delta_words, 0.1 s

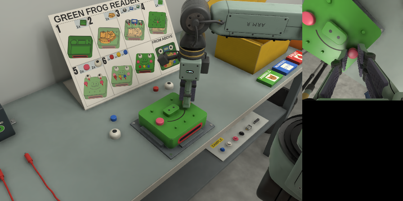R 99 478 585, 0 100 0, 15 0 99, 21. Camera 555, -1 64 77, 100 1 0

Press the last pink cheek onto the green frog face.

R right 1 down 5 close 11
